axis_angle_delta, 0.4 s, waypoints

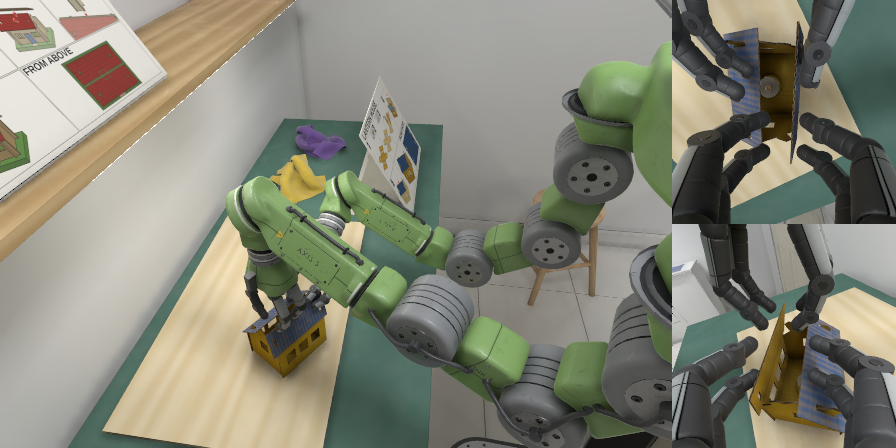R 574 -52 147, 21 88 -43, 94 -30 -16, 48, tips 18 -32 147, 18 32 147, -18 32 146, -18 -32 146. L 595 11 162, 0 0 -100, -86 50 0, 27, tips 18 22 147, 18 -21 147, -18 -22 147, -18 21 147. Base. Camera 329 525 816, 21 -76 -62, -97 -22 -5

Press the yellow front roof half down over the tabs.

right position: 0.0 0.0 -0.3; rotation: 0.00 1.00 0.09 0.5; gripper: 4.8; thumb: 0.0 0.0 0.0; index: 0.0 0.0 0.0; middle: 0.0 -0.1 0.0; ring: 0.0 0.3 0.0
left position: 0.8 -0.4 -1.7; rotation: 0.43 0.90 0.03 0.2; gripper: 2.6; thumb: 0.0 -0.1 0.0; index: 0.0 0.1 0.0; middle: 0.0 0.1 0.0; ring: 0.0 0.0 0.0
base: 0.0 0.0 0.0
